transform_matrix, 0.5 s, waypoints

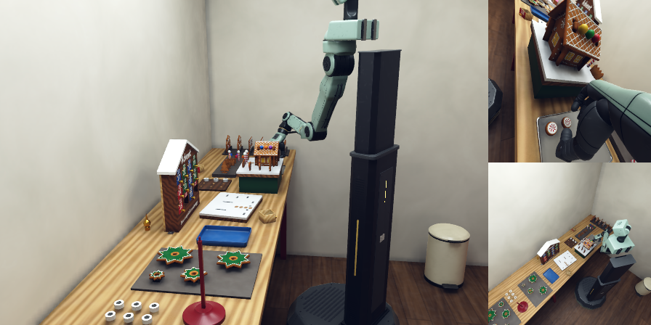R 566 -158 927, 2 -2 -100, 21 98 -2, 26, tips 22 25 128, 22 87 130, 8 52 90, -13 48 80. Base. Camera -929 1739 1611, 65 -71 -28, -74 -67 -2
matrix: -0.978 0.206 0.019 0.566 0.205 0.979 -0.020 -0.158 -0.023 -0.016 -1.000 0.927; gripper: 0.026; thumb: 0.022 0.025 0.128; index: 0.022 0.087 0.130; middle: 0.008 0.052 0.090; ring: -0.013 0.048 0.080
base: 0.000 0.000 0.000

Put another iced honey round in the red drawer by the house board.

matrix: -0.975 0.222 -0.003 0.554 0.222 0.975 -0.006 -0.163 0.001 -0.006 -1.000 0.894; index: 0.022 0.088 0.130
